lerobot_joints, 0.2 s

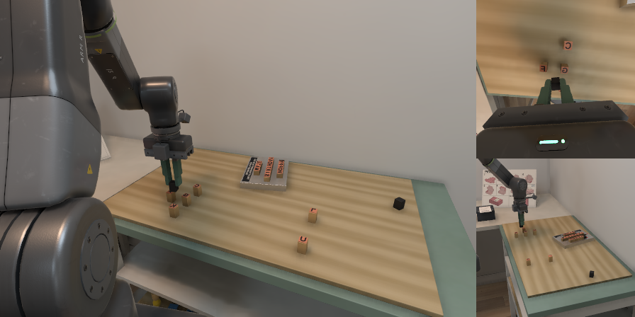R joints -18 36 101 1 43 21, 483 69 93, 0 1 -100, -6 -100 -1, 17. Torso joints 497. Camera -87 -232 423, 89 20 -41, 20 -98 -4
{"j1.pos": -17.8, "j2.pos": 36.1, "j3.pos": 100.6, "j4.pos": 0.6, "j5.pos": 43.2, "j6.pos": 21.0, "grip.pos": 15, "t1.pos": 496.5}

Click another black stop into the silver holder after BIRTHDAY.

{"j1.pos": -11.3, "j2.pos": 40.4, "j3.pos": 92.2, "j4.pos": -0.2, "j5.pos": 47.5, "j6.pos": 14.5, "grip.pos": 0, "t1.pos": 496.5}
